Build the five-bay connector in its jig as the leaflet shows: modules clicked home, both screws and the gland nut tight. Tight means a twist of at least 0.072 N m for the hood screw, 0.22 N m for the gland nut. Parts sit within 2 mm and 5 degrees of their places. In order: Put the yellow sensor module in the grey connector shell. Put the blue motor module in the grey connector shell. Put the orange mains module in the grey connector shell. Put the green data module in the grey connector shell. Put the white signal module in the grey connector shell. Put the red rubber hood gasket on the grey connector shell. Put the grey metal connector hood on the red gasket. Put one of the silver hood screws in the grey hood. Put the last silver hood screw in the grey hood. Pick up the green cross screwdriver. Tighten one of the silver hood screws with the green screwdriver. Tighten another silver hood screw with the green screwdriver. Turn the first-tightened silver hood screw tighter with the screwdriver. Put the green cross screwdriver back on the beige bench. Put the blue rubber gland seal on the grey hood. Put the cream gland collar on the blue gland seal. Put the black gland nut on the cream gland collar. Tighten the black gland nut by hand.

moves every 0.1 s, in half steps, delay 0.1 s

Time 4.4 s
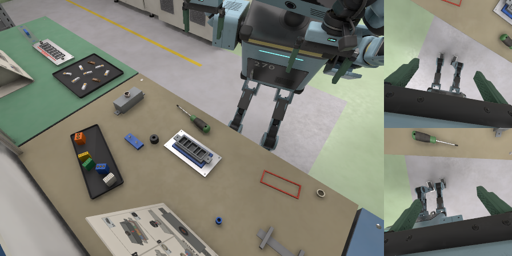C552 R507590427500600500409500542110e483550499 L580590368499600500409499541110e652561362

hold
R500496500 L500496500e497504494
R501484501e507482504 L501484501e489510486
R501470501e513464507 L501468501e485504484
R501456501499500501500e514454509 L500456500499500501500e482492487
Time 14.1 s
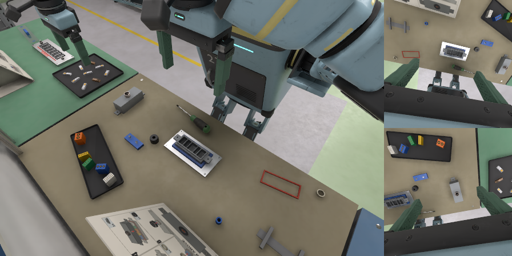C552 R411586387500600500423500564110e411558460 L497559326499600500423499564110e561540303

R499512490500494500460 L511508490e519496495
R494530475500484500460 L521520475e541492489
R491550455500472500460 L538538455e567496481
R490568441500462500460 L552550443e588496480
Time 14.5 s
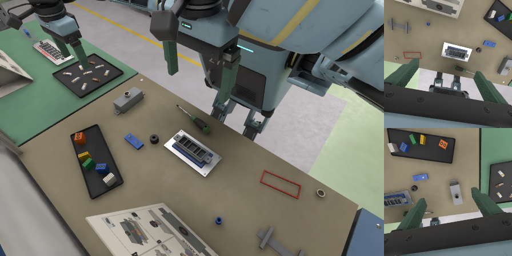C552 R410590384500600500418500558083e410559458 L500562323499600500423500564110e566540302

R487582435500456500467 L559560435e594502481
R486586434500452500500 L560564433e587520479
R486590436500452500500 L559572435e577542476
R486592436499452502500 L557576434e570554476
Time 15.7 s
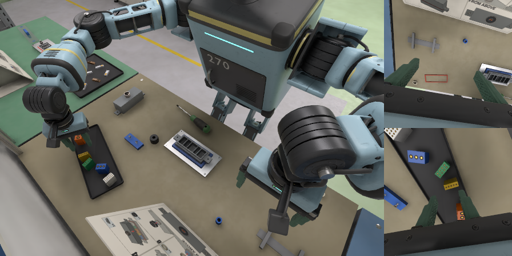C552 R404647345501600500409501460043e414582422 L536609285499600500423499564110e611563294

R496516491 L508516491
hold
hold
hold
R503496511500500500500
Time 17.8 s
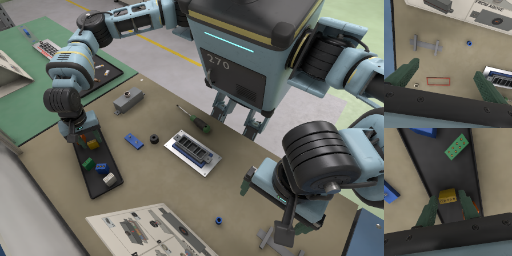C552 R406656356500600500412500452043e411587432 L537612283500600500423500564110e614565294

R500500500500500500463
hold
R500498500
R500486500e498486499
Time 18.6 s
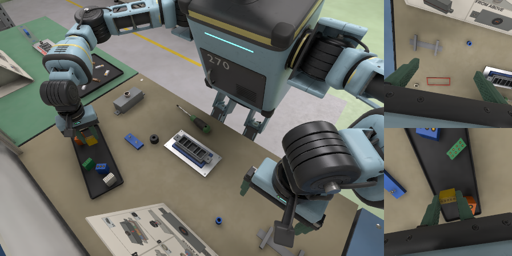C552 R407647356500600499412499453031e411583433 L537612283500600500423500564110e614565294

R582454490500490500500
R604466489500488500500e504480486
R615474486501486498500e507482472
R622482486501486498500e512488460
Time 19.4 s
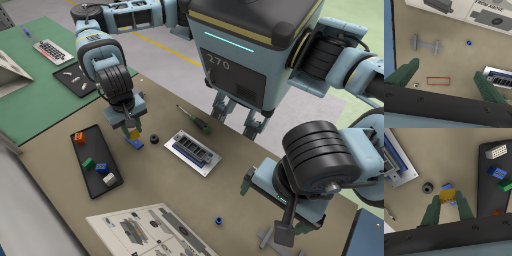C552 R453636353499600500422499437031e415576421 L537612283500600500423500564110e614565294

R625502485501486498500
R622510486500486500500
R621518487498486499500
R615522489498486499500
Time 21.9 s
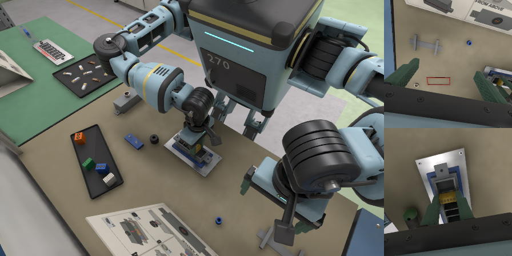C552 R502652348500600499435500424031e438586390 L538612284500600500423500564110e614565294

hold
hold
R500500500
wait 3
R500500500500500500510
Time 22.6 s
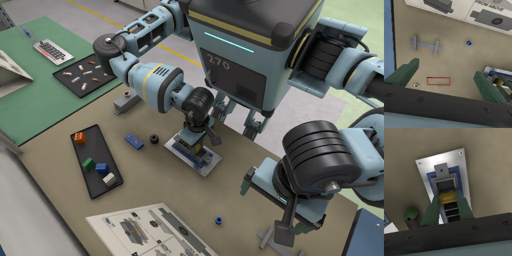C552 R502651348500600499435500424031e438586390 L537612283499600500423500564110e614565294

hold
hold
hold
hold
R500490500
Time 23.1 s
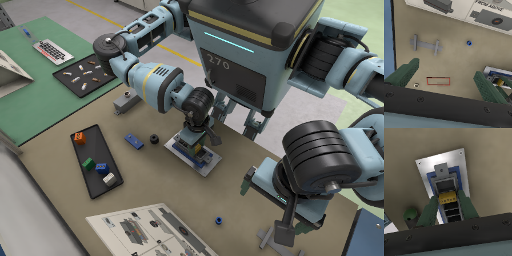C552 R502651348500600499435500424041e438586390 L537612283499600500423500564110e614565294

R500478500
R497458498
R490444497500504500503
R469444489500510500500
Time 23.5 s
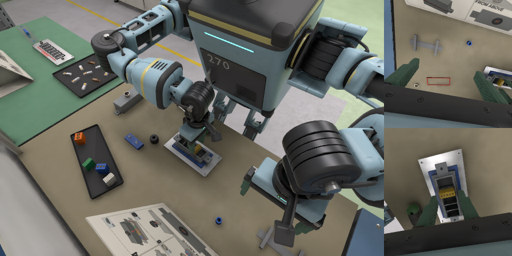C552 R501645348500600499435500424042e437584390 L537612283499600500423500564110e614565294

R443458478500516500500
R419474469500524500500
R401484463500530500500
R395492462500530500500e473490530
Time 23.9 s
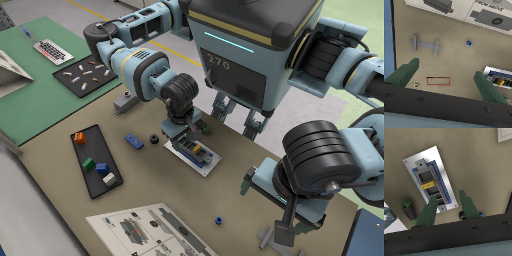C552 R487637342500600499425500434044e432579395 L537612283499600500423500564110e614565294

R396498464500530500500e478492526
R395502469500530500500e479500525
R394510475500530500500e481506524
R392514478500530500500e484506523
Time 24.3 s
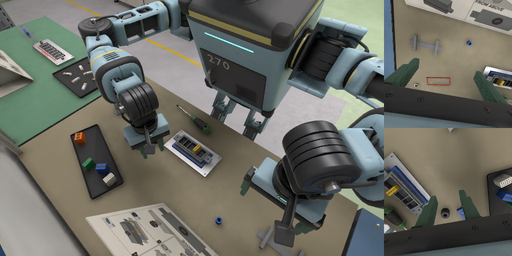C552 R464637334501600500412500453044e427578401 L538612283500600500423500564110e614565294

R390516482500532500500
R391526487502532501500
R393530493499532502500
R400538501499530502500
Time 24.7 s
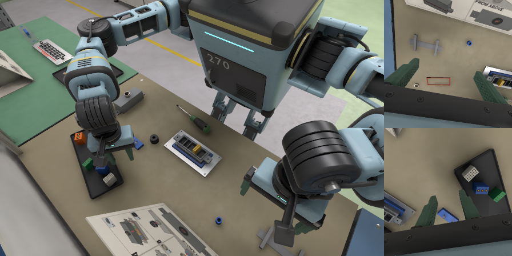C552 R441641330501600501403501475044e424580405 L537612283500600500423500564110e614565294

R409544509499528502500
R434536510499520502500
R458522508500512500500
R482510503500506500500
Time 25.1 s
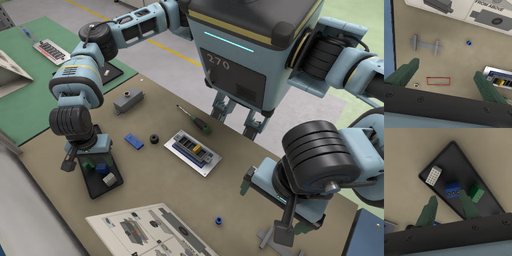C552 R423649331500600500400500493044e422585408 L537612284500600500423500564110e614565294

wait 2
R500500500
hold
R498508499499502502500
R497520498499504502500
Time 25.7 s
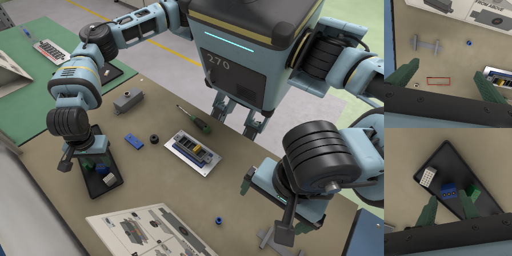C552 R422650332500600500400500495044e422586408 L537612283499600500423500564110e614565294

R497528501e502506497
R498526499
R498516499
R500508500500500500460
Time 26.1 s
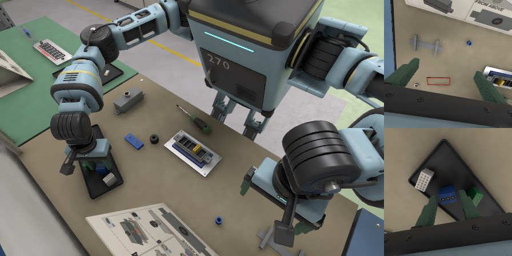C552 R421655331500600500400500497044e422587408 L537612283500600500423500564110e614565294

R500500500500500500460
R500500500500500500460
hold
hold
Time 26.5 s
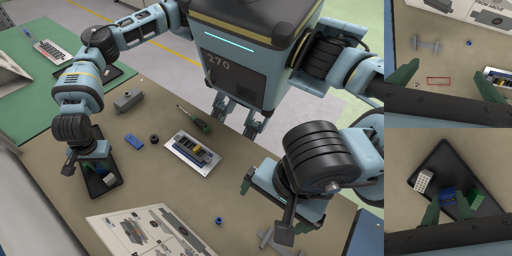C552 R421656331500600500400500497031e423588407 L537612283499600500423500564110e614565294

R500490500
R500476500
R503456499
R507440500500498500500
R526434504500492500500
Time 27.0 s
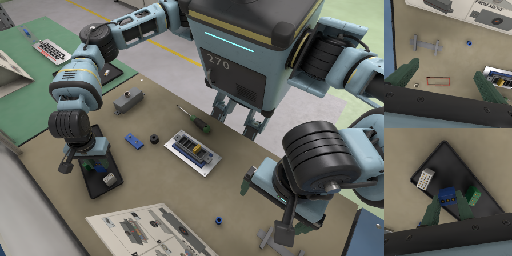C552 R422651331500600500400500497031e422586408 L537612283500600500423500564110e614565294

R551440509500486500500
R576452512502478501500e495470504
R595462512503472499500e502474497
R608470514501470498500e505482491
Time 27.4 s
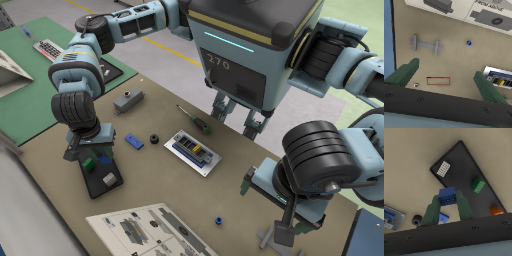C552 R432638333499600499401499486031e420579410 L537612283500600500423500564110e614565294

R611474512501468498500
R612484515501468498500
R614488516500468500500
R614492516500468500500
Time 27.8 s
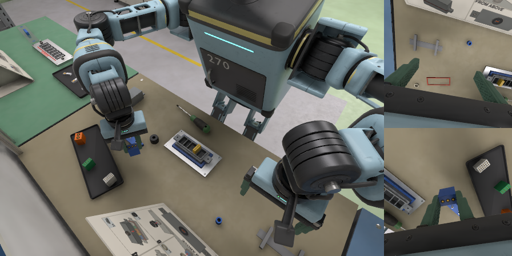C552 R456632337500600500407499463031e423576406 L537612283500600500423500564110e614565294

R615494514500468500500e530492460
R615502514501468498500e535492456
R612508515501470498500
R609514515500470500500
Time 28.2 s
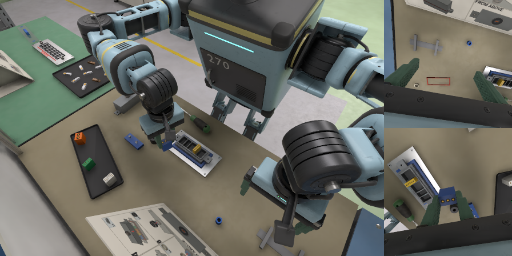C552 R480631341499600499419499442031e429575398 L537612283500600500423500564110e614565294

R603520514500470500500
R582530511500476500500
R556538507501484498500
R528536503
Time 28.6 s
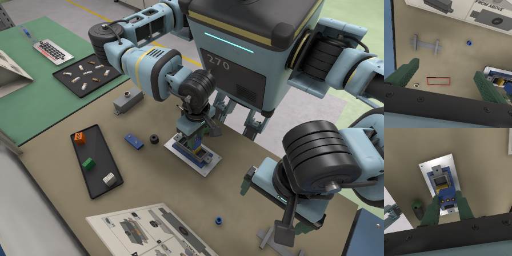C552 R502636344499600499432499426031e439578388 L538612283499600500423500564110e614565294

R509528501500498500500
R500516500
hold
hold
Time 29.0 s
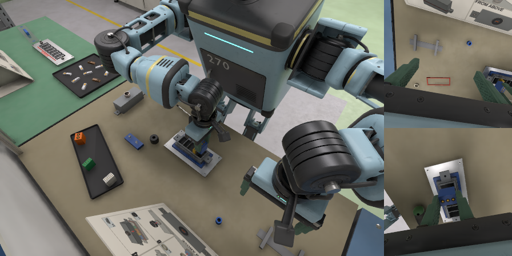C552 R506642345500600500435500424031e441581387 L537612283500600500423500564110e614565294

R500508500498500499500
R497518501
R497526501
R500528500
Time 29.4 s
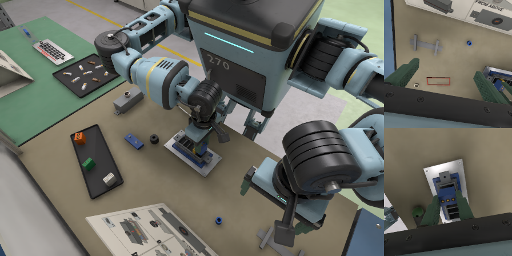C552 R505644345500600499435499424031e441583387 L537612283499600500423500564110e614565294

R500526500498498499500
R500524500
R500524500500500500500e502506501
R500526500
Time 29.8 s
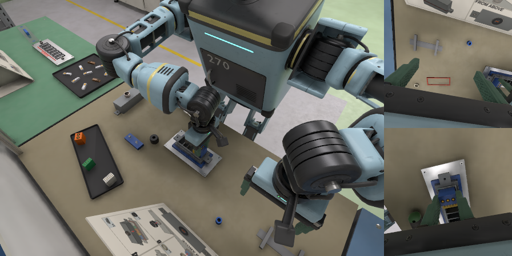C552 R505649345501600498436499423031e441586387 L537612284499600500423500564110e614565294

R500524500
R498526499
hold
R500514500
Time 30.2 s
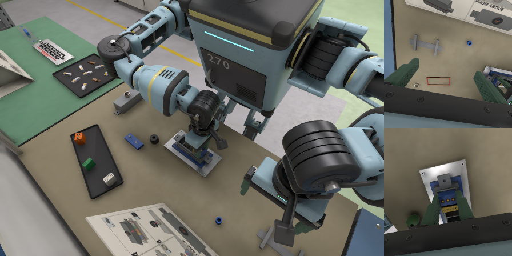C552 R506652345501600499436499423031e441586387 L538612284500600500423500564110e614565294

R500508500
R500502500
hold
hold
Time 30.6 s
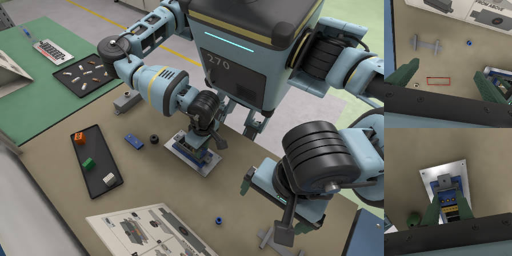C552 R506652345501600499436500423031e441586387 L537612283500600500423500564110e614565294

R500500500500500500500
hold
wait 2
R500500500500500500510
hold
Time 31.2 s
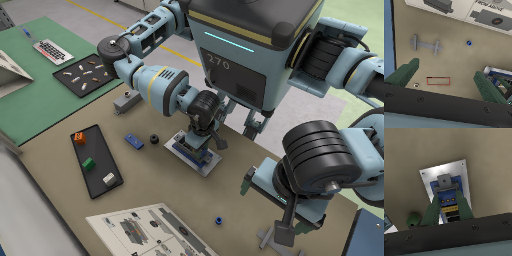C552 R506652345501600499436500423031e441586387 L537612283499600500423500564110e614565294

hold
hold
hold
R500490500
R500478500
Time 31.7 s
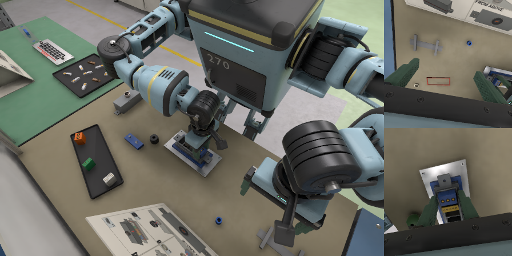C552 R505652345501600499436500423041e441586387 L537612283499600500423500564110e614565294

R495458501
R487442502500498500503
R464444507500492500500
R436458511500484500500
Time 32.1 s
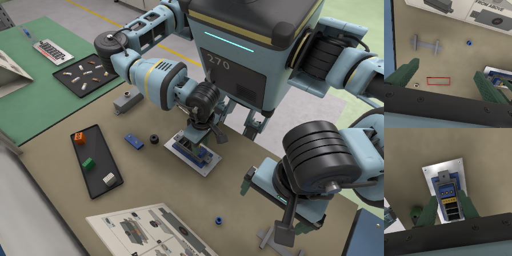C552 R504643345501600499436500423044e440582388 L537612283499600500423500564110e614565294

R409474516500478500500
R391486520500474500500
R383494522502472501500e439488576
R382496524502472501500
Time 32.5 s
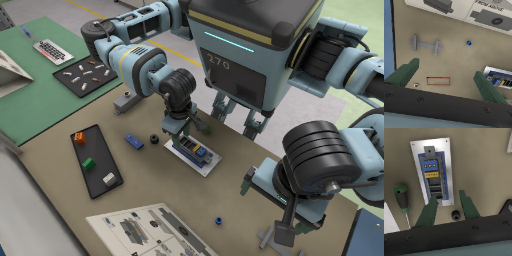C552 R486637348501600498449499414044e428579400 L537612283499600500423500564110e614565294

R381500521502472501500
R381508521502472501500
R383510522502472501500
R385512523500472500500
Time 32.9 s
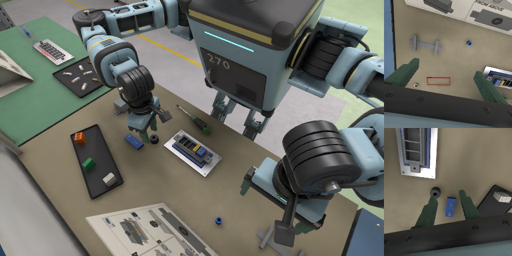C552 R460637352501600499468500405044e417578416 L537612283499600500423500564110e614565294

R386512521499472502500e478500561
R387512519501474503500e484498551
R389514519502474501500e488502544
R388522520500472500500e489508538
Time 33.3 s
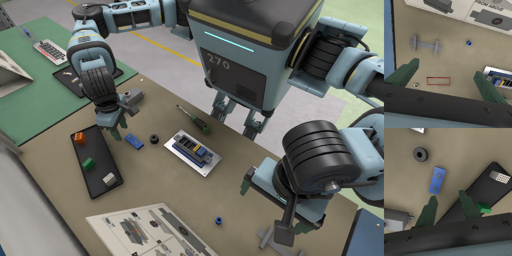C552 R435639356500600499488499401044e412579430 L537612284499600500423500564110e614565294

R388528520500472500500e492512533
R388530520499472502500e496514523
R391528520499474502500e498512515
R400530520502476501500e500512504
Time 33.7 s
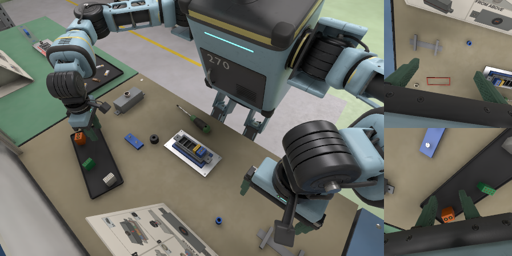C552 R410645360501600499509499400044e410581437 L537611283499600500423500564110e614565294

R425522514502480501500
R452514507499486502500
R478506501
R493502500
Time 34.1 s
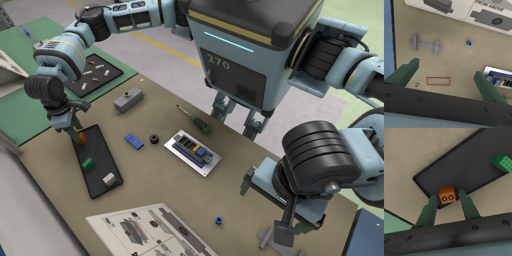C552 R393650363501600500523500403044e410584437 L537612283500600500423500564110e614565294

hold
hold
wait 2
R500510500
R497522501
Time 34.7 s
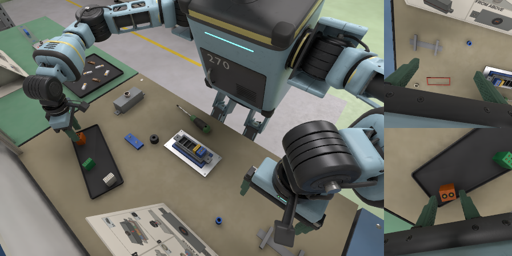C552 R392650363500600500524500403044e410584437 L537612283499600500423500564110e614565294

R497528501
R498526499
R501516498
R500506500502500501460
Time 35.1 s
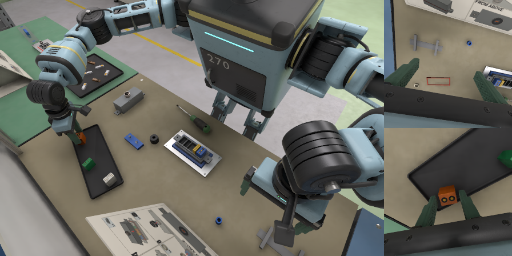C552 R391655363500600500524500403044e410586436 L537612283500600500423500564110e614565294

R500500500500500500460
R500500500500500500460
hold
R500498500
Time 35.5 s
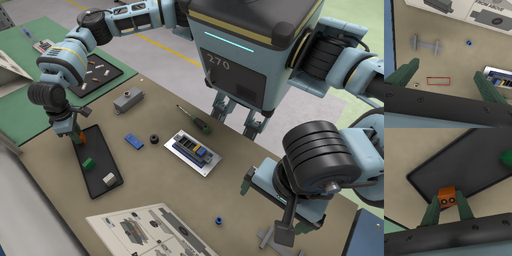C552 R392656363500600500524500403031e410587436 L537612283499600500423500564110e614565294

R500486500
R500470500
R504448500500502500500
R515432497500504500500
